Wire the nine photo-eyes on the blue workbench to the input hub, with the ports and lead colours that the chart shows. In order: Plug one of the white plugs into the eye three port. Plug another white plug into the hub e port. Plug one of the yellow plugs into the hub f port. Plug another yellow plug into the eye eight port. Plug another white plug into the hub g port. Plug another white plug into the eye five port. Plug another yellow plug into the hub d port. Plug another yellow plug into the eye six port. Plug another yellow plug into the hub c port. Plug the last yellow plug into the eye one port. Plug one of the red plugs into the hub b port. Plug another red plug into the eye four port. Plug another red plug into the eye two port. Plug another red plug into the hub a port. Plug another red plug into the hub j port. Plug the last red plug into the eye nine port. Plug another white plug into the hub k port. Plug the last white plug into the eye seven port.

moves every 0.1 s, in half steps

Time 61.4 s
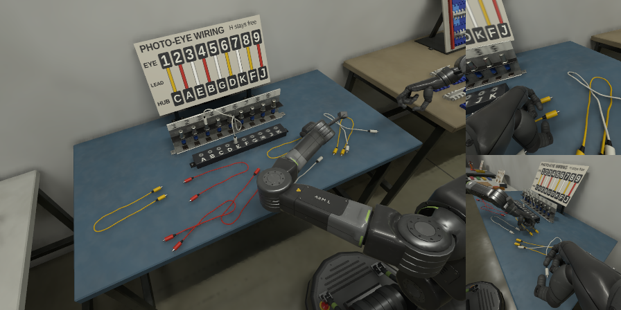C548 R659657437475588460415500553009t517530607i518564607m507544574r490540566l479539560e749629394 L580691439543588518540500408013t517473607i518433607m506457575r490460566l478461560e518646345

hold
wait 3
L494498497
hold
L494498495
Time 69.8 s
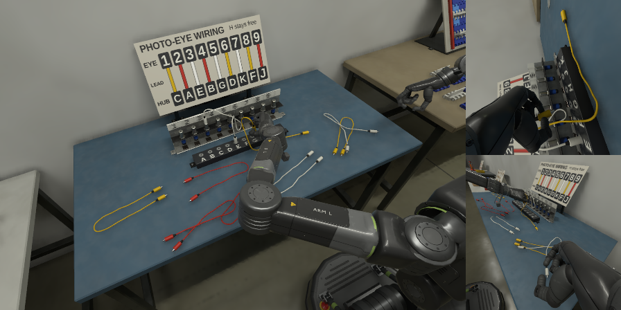C548 R659657437475588460415500553009t517530607i518564607m507544574r490540566l479539560e749629394 L509671439433554552445511417002t519466606i519443607m506455562r490457556l478458550e505628322

L450546514505512527500
L456540515504510521500
L466534514502508514500
L479524512
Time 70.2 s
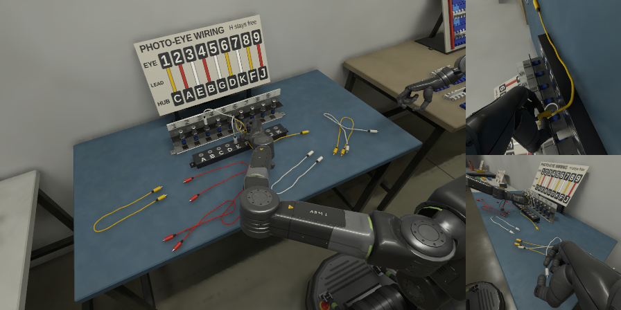C548 R658657437475588460415500553009t517530607i518564607m507544574r490540566l479539560e749629394 L499679443430542558438504422002t519466606i519443607m506455562r490457556l478458550e505635323

L489514507
L496504504t500492496
hold
hold
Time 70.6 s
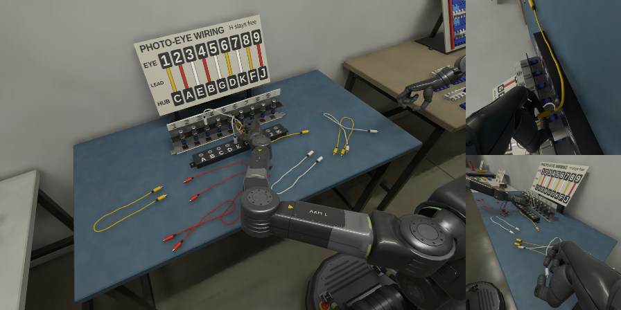C548 R659657437475588460415500553009t517530607i518564607m507544574r490540566l479539560e749629394 L498681444430542558438504422002t518466606i519443607m506455562r490457556l478458550e506637324

hold
hold
hold
hold
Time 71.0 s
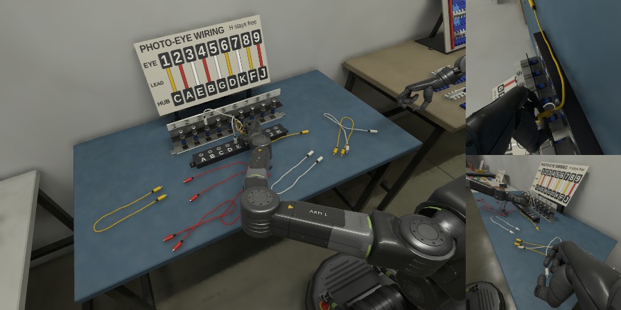C548 R659657437475588460415500553009t517530607i518564607m507544574r490540566l479539560e749629394 L498681444430542558438504422002t518466606i519443607m506455562r490457556l478458550e506637324

hold
hold
hold
hold
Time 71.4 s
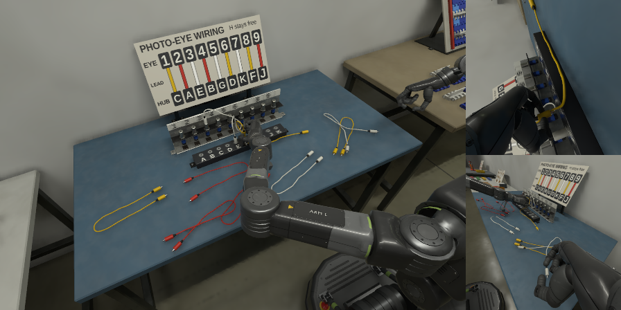C548 R659657437475588460415500553009t517530607i518564607m507544574r490540566l479539560e749629394 L498681444430542558438504422002t518466606i519443607m506455562r490457556l478458550e506637324

L500502498498500504500
L498508498495500507500
L500510498497500508500
L500510498
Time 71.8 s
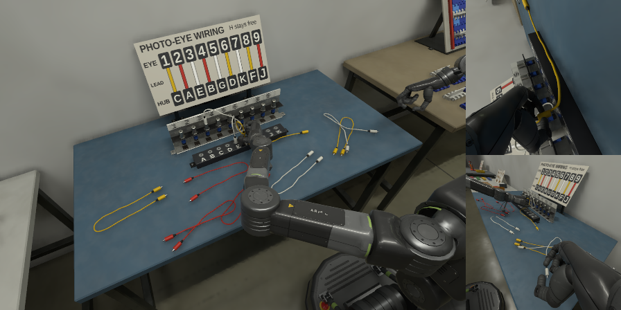C548 R659657437475588460415500553009t517530607i518564607m507544574r490540566l479539560e749629394 L498683444428540557438500422002t518466606i519443607m506455562r490457556l478458550e506637325

L500510498502500498500
L498510498504500496500
L498510496505500494500
L498510496504500496500t501491496i502510494
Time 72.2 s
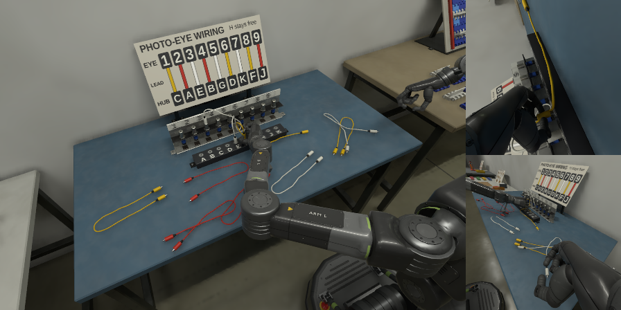C548 R659657437475588460415500553009t517530607i518564607m507544574r490540566l479539560e749629394 L498684444429540558438504422002t517466606i519443607m506455562r490457556l478458550e506640324

Lt501489495i502512493
Lt502487494i503513492
Lt503486493i502515490
Lt504484491i500517488
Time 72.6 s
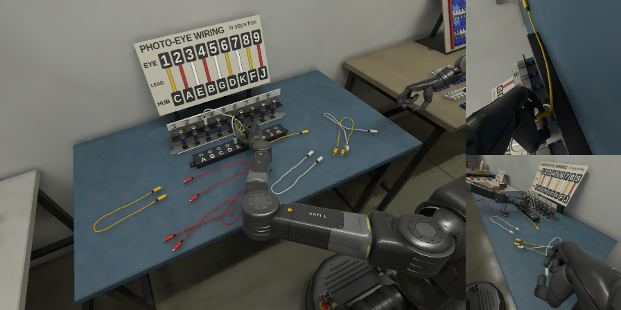C548 R659657438475588460415500553009t517530607i518564607m507544574r490540566l479539560e749629394 L498685444430540558438505422001t516465606i519443607m506455562r490457556l478458550e506641324

L496504496t505482490i504518488
Lt504482490
hold
L498506496500500500500
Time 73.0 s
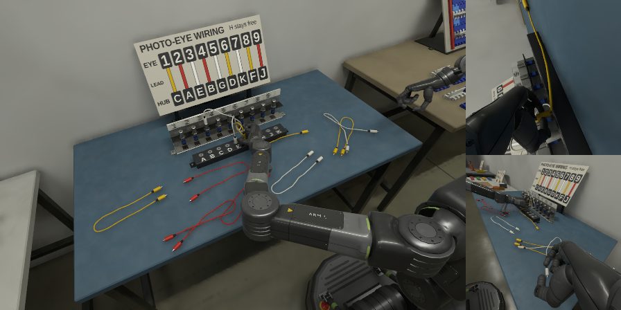C548 R659657437475588460415500553009t517530607i518564607m507544574r490540566l479539560e749629394 L498685444430540559438505422001t517465605i519443607m506455562r490457556l478458550e506641324

L500510498502500498500
L500514498504500496500
L498520496507500495500
L498524496505500494500
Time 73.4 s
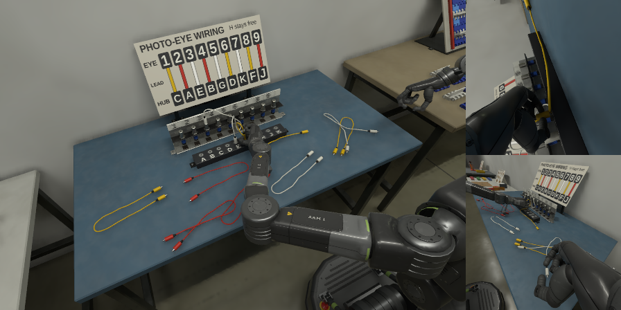C548 R659657437475588460415499553009t517530607i518564607m507544574r490540566l479539560e749629394 L498685444430539560438509422001t516465605i519443607m506455562r490457556l478458550e506644323

L498526496502500496500
L498528498
hold
hold
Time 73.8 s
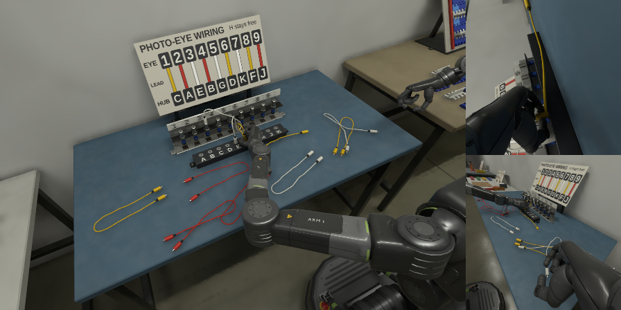C548 R659657437475588460415499553009t517530607i518564607m507544574r490540566l479539560e749629394 L498686444431539561438511422001t515465605i519443607m506455562r490457556l478458550e507647322

hold
L498516498496500502500t506483491i504517489
L500506498489500507500t503492496i502509495
L502494498483500512500t500501500i500501500
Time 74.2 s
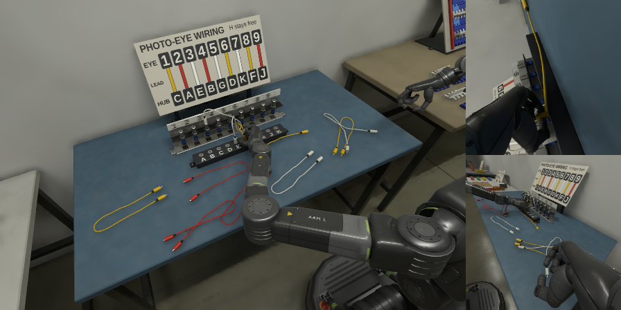C548 R659657437475588460415500553009t517530607i518564607m507544574r490540566l479539560e749629394 L498686444430540559438506422001t516465605i519443607m506455562r490457556l478458550e507645323

L502492498i500499500
L500494498493500505500t499502500i500499500
L500496498t499502499i500498499
Lt499503500i500497500
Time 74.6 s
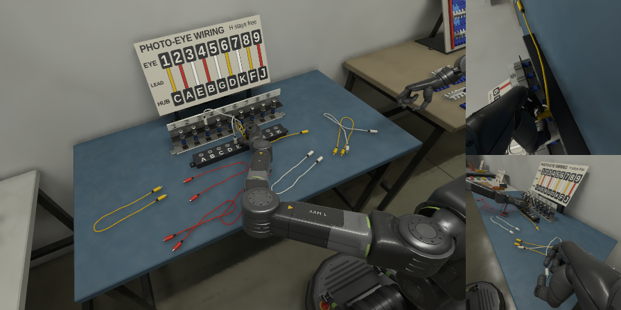C548 R658657438475588460415500553009t517530607i518564607m507544574r490540566l479539560e749629394 L498686444428540557438500422005t515468606i519441607m506455562r490457556l478458550e506639325

L507494493t499504501i499497500
L518492486t500502500i499497500m500501502r500501501l500501501
L536482470500498496500t501500500m500501506r500501502l501503503e492480481
L553470458499496492500t502499500i500498500r500502506l500501504e489470473
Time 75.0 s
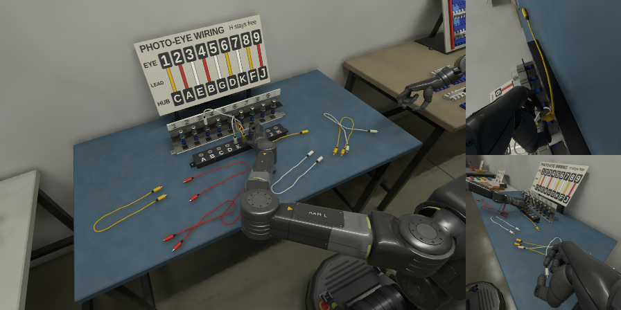C548 R658657437475588460415500553009t517530607i518564607m507544574r490540566l479539560e749629394 L502685442429541557438501422009t515471606i518437607m506456565r490458557l478460552e506638323

L568450447496492481500m500500506r500501504l501501503
L581444445493488473500m500500506r500503504l501500506
L583448461492484463500t501500500r500502503l501501504
L580468483489482454500m500500504r500501503l500500504
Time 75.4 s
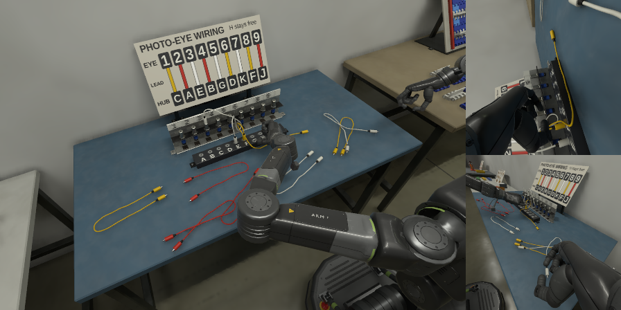C548 R659657437475588460415500553009t517530607i518564607m507544574r490540566l479539560e749629394 L516676431432554550445508417009t517470606i518436607m506456572r490461563l479461558e504631318

L575486513488480446500l500500502
L569498528486478444500r500499502
L566504536487476442500e523490563
L564504538489476442500e525494561
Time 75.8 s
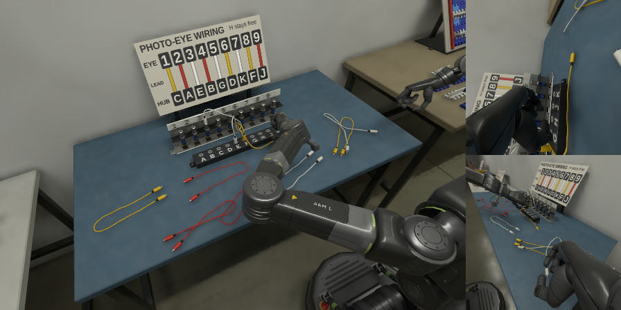C548 R659657438475588460415500553009t517530607i518564607m507544574r490540566l479539560e749629394 L533676436455583533465518408009t517470606i518436607m506456574r490460565l479461560e507628328

L562504537489476442500r500500501
L562508535489476442500
L562510535489476442500
L562510535489476442500
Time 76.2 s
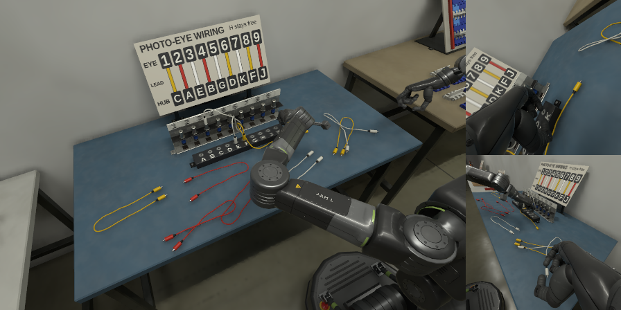C548 R659657437475588460415500553009t517530607i518564607m507544574r490540566l479539560e749629394 L545678442482596522486519403009t517470606i518436607m506456574r490460566l479461560e512630339

L560510535489476442500
L559510533489476442500
L555516530488478444500e526524535
L549520528490478447500
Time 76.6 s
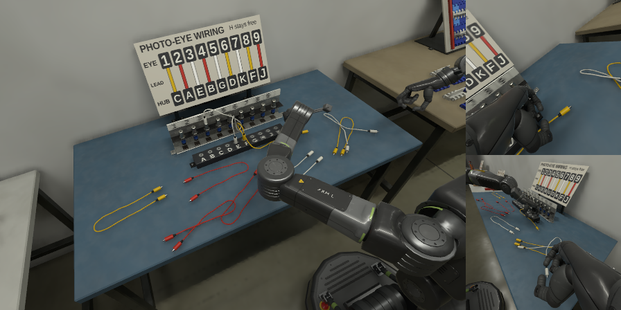C548 R659657438475588460415500553009t517530607i518564607m507544574r490540566l479539560e749629394 L560682450522597512510510401009t517470606i518436607m506456574r490460566l479461560e518634347

L536534520491480455500
L521544510492484461500
L506542503495488473500
L500530500498492482500
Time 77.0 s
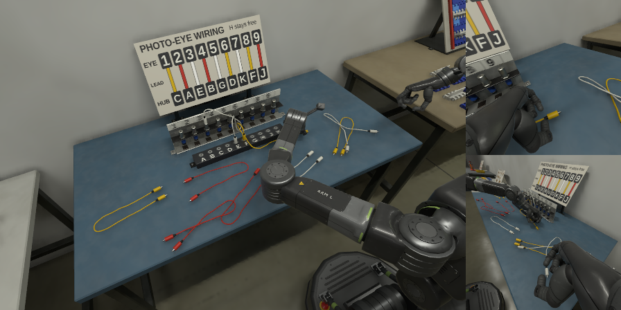C548 R659657438475588460415500553009t517530607i518564607m507544574r490540566l479539560e749629394 L565689452543589511522501403009t517470606i518436607m506456574r490460566l479461560e520642349

L498514498
hold
hold
hold
L504502502t500503500i499498500
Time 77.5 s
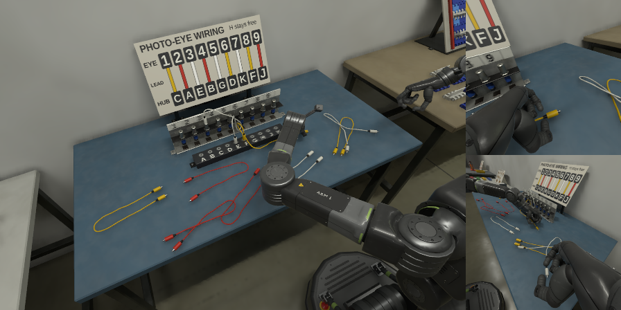C548 R659657437475588460415500553009t517530607i518564607m507544574r490540566l479539560e749629394 L565691452545588511523500403009t517470606i518436607m506456574r490460566l479461560e521644349

L511508507
L519518512500502500500
L520524514
L517528512500502500500
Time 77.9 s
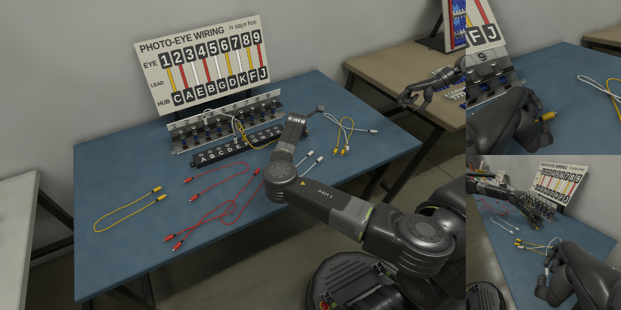C548 R659657438475588460415500553009t517530607i518564607m507544574r490540566l479539560e749629394 L568694455545588510522500402013t517473606i517434607m507456574r490460566l479461560e523645352

L509526505
L502520500
L498512498
hold
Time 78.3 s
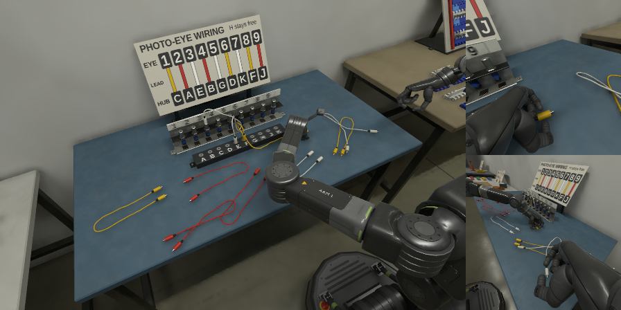C548 R659657437475588460415500553009t517530607i518564607m507544574r490540566l479539560e749629394 L569698456545588510522500402013t517473606i517434607m507456574r490460566l479461560e525648353

hold
hold
Lt500497500i500502500
Lt500495500i501505500
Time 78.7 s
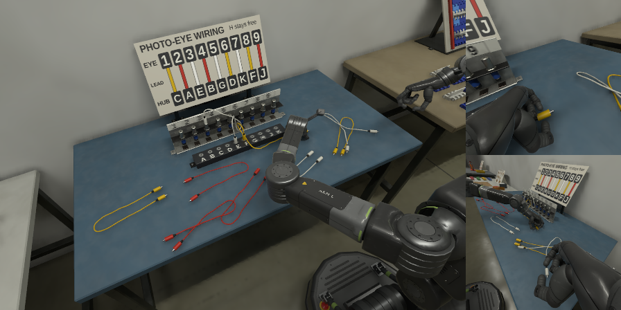C548 R659657437475588460415500553009t517530607i518564607m507544574r490540566l479539560e749629394 L569699456545589510522500402013t518473606i517434607m507456574r490460566l479461560e525648353

hold
Li501505500
Li500505500
Lt499498500
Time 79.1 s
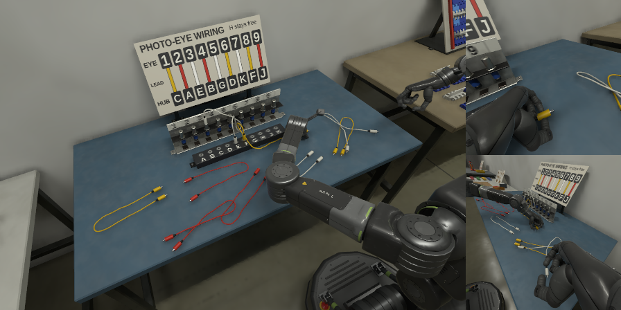C548 R659657437475588460415500553009t517530607i518564607m507544574r490540566l479539560e749629394 L569699456545589510522500402005t518468606i518440608m507456574r490460566l479461560e525648353

Lt499498500i500505500
Lt500498499i501503499
Lt501489495i502511494m500500497r500499498l500500498
Lt502481490i504517489r500500497l501500497
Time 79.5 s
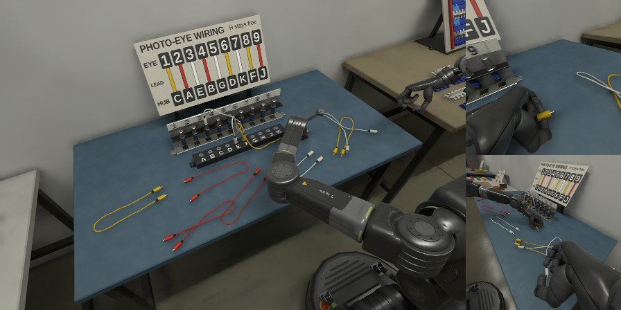C548 R659657438475588460415500553009t517530607i518564607m507544574r490540566l479539560e749629394 L569699456545589510522500402002t518467606i519443607m507456574r490460566l479461559e525648353

Lt502484492i503515491m500500497
Lt501489496i502510495m500500497r500500497l501499497
Lt501492497i502509496m500500497r500500497
Lm500500497l500500498
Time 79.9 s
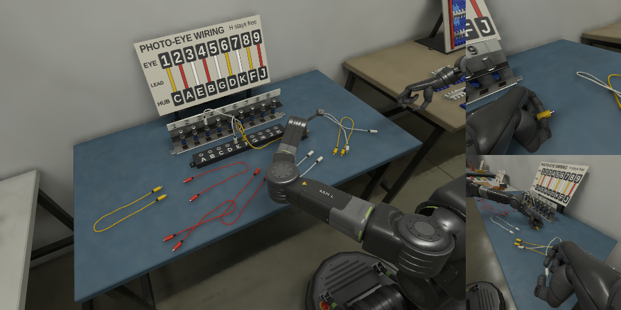C548 R659657437475588460415500553009t517530607i518564607m507544574r490540566l479539560e749629394 L569699456545589510522500402001t518466606i519443608m507456570r490460562l479460556e525648353

Lt501489495i502511494m500500497r500500497l500500498
Lt501491496i501510495m500500497l500500498
L500496498m500500497r500499497l500499498
L500486498m500500497l500499498e498488502
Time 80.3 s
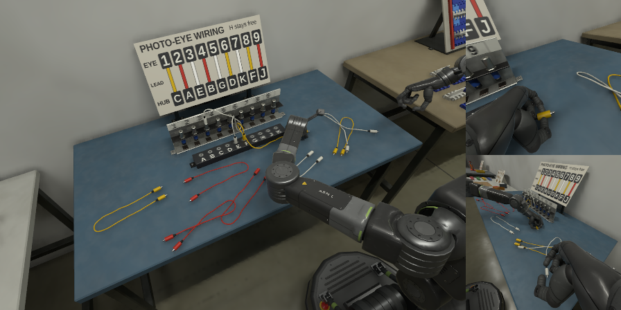C548 R659657437475588460415500553009t517530607i518564607m507544574r490540566l479539560e749629394 L569699456545589510522500402001t518466606i519443608m507456566r490460559l479460553e525648353

L500474498m500500497e496482502
L498460498m500499498r500499499e494478501
L498452496l500499499e494478499
L500454498
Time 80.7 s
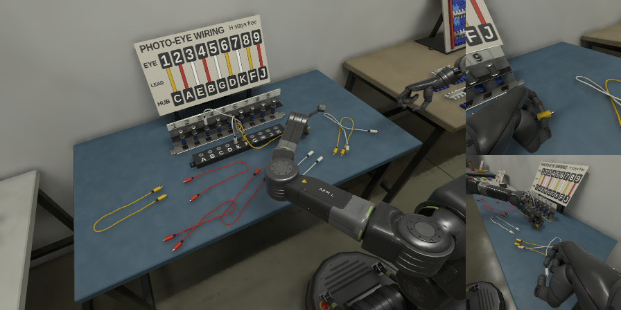C548 R659657438475588460415500553009t517530607i518564607m507544574r490540566l479539560e749629394 L569693455545589510522500402002t517466606i519443608m507455563r490459557l478459552e524644353

L500460498r499499499
L500478498
hold
hold
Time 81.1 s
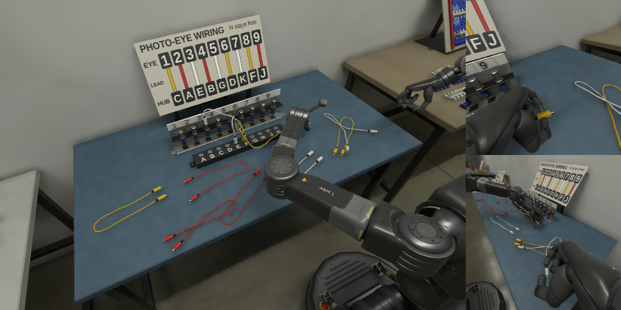C548 R659657438475588460415500553009t517530607i518564607m507544574r490540566l479539560e749629394 L569688456545589510522500402002t517466606i519443608m507455563r490458556l478458551e524642353

hold
L494490499499504506500
L488482503498510516500
L479470510497518530500
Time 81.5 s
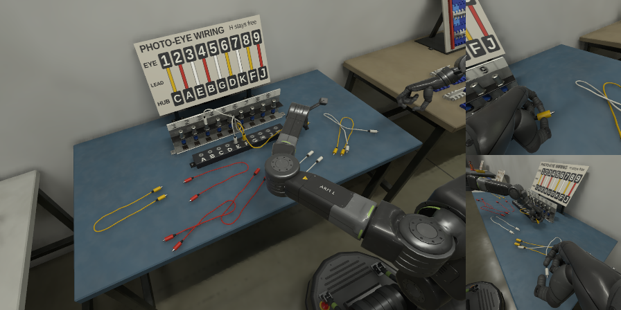C548 R659657437475588460415500553009t517530607i518564607m507544574r490540566l479539560e749629394 L568686456540591508518501402002t517466606i519443608m507455563r490458556l478458551e524640354

L470464515497526542500
L464456518498530550500
L462456516500532552500t501490495i501511493r500499499
L462454516504532555500
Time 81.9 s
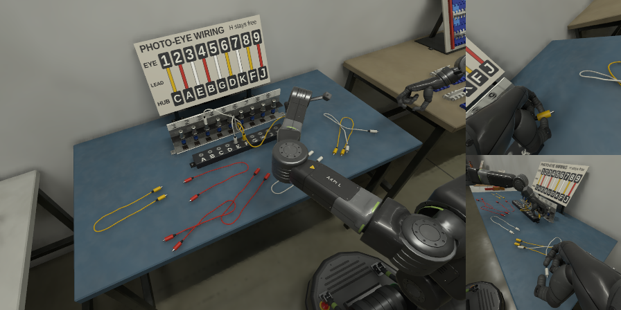C548 R659657438475588460415500553009t517530607i518564607m507544574r490540566l479539560e749629394 L560678460508600502496502400002t517466606i518443608m507455563r490458556l478458551e529632359

L460456514506530553500e518456516
L460456514510530553500t501491496i502510495e511458507
L460456514514532552500
L462458512516532552500
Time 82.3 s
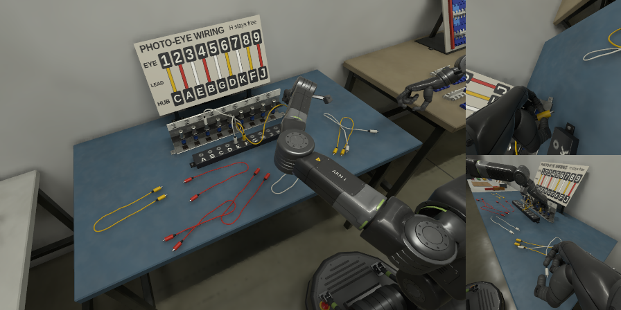C548 R659657438475588460415500553009t517530607i518564607m507544574r490540566l479539560e749629394 L551670464474596512474505404002t517466606i518443608m507455563r490457556l478458551e531625361

L458458511520532551500
L459460509523532549500
L457460509525532547500t501490495i502511493
L459462509527532547500t501491496i502510494
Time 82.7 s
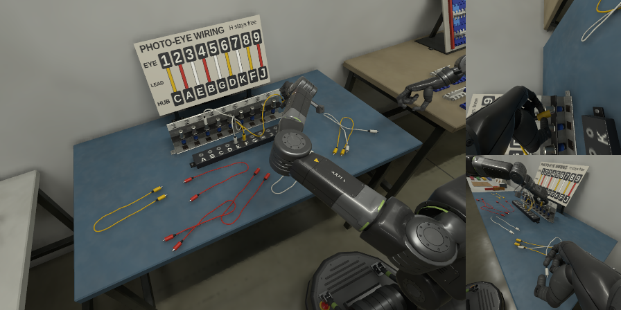C548 R659657437475588460415500553009t517530607i518564607m507544574r490540566l479539560e749629394 L541662467449579534451506413002t517466606i518443608m507455563r490457556l478458551e528622357

L454464511531532546500
L454470513532530540500e471502469
L452480519532528536500t501490495
L450498531529526529500t501491496
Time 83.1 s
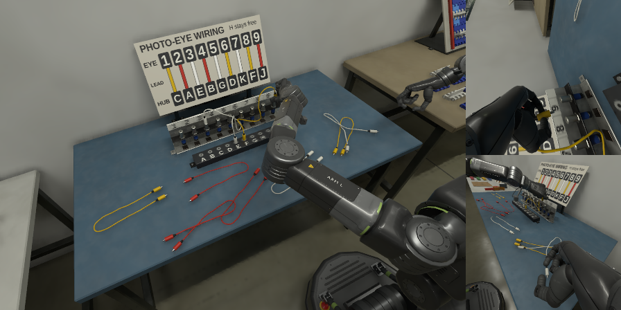C548 R659657437475588460415500553009t517530607i518564607m507544574r490540566l479539560e749629394 L532656472440553560433508426002t517466606i518443608m507455563r490457556l478458551e522622352

L447520540523520525500t501490495
L453530541516514516500t502488494i503512492
L462530536511510511500t502486493i503514491
L473522523507504505500t501487493
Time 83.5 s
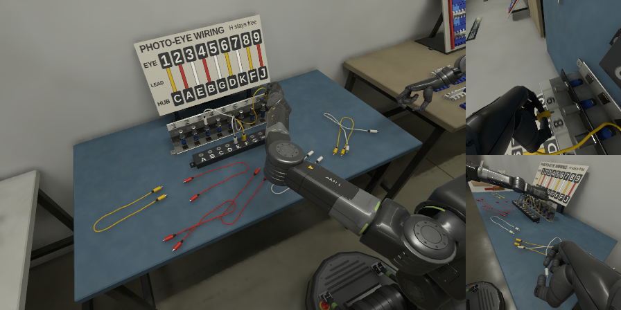C548 R659657438475588460415500553009t517530607i518564607m507544574r490540566l479539560e749629394 L524661481441540570425507434002t518466606i518443608m507455563r490457556l478458551e524628354

L486514513t501492496i502509495m500500499
L494506503
hold
hold
hold
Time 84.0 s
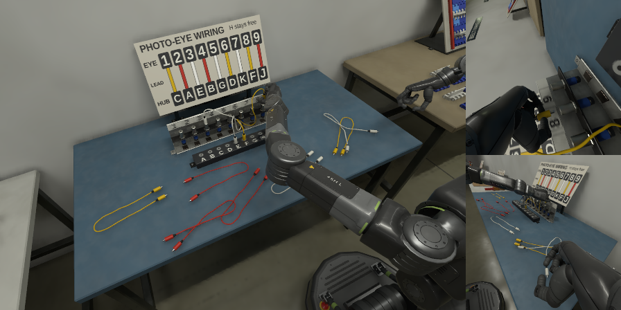C548 R659657437475588460415500553009t517530607i518564607m507544574r490540566l479539560e749629394 L523663482441540571426508434002t518466606i519443608m507455562r490457556l478458551e525630356

L498504496498500504500
L496510496495500506500
L496512496
L498508498
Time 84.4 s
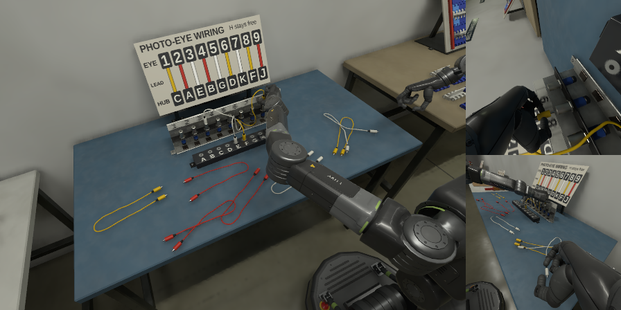C548 R659657438475588460415500553009t517530607i518564607m507544574r490540566l479539560e749629394 L522664482440540570425505434002t518466606i519443608m507455562r490457556l478458551e526630356

L498510498500500498500
L498508498502500496500
L498510496505500494500
L496512496505500494500t501491496i502511494m500500501
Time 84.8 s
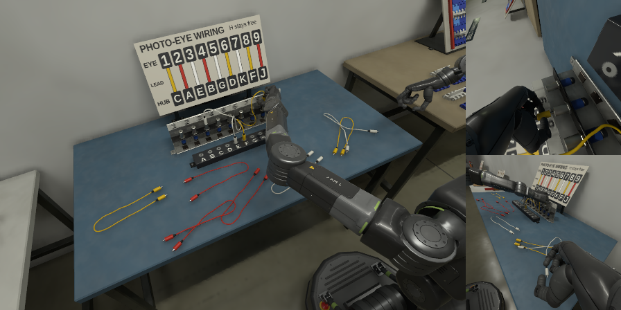C548 R659657437475588460415500553009t517530607i518564607m507544574r490540566l479539560e749629394 L522666482441540570425507434002t518466606i519443608m507455562r490457556l478458551e526632356

L496510496t501489494i502513492
Lt502487494i502515491
Lt502484492i501517490
Lt503482490i502518488
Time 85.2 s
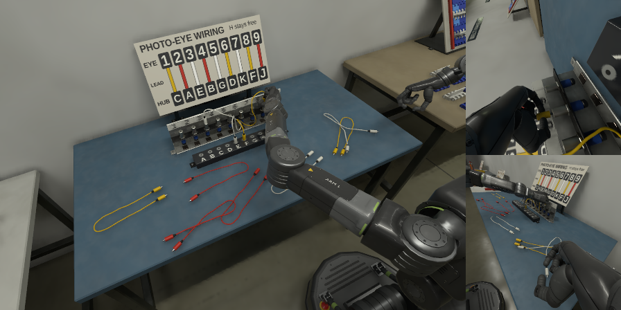C548 R659657438475588460415500553009t517530607i518564607m507544574r490540566l479539560e749629394 L523666482442540571425509434001t516465606i519443608m507455563r490457556l478458551e526634356

Lt504480488i504519487
L494508495500500500500
L493512495502500496500
L492516497505500494500
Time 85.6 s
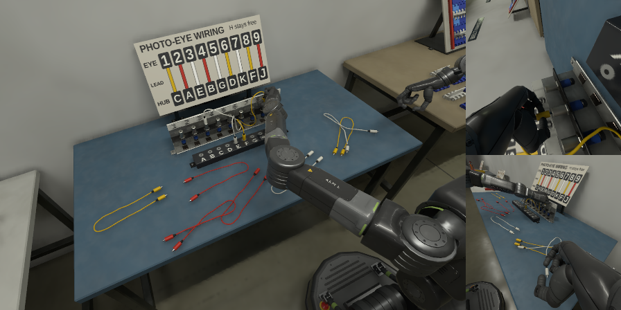C548 R659657437475588460415500553009t517530607i518564607m507544574r490540566l479539560e749629394 L522667482442540572425511434001t516465605i518443608m507455563r490457556l478458551e525635356

L492522497505500494500
L492526497502500496500
L492528497
L494528497
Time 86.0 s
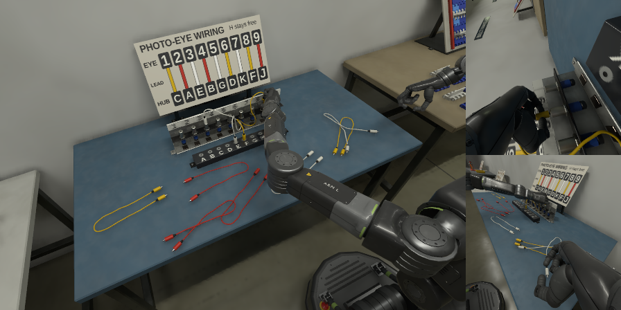C548 R659657437475588460415499553009t517530607i518564607m507544574r490540566l479539560e749629394 L522668482444539573426515435001t515465605i518443608m507455563r490457556l478458551e525638355

hold
hold
hold
R513498506500504500500 L496506496491498509500t503490495i502511494
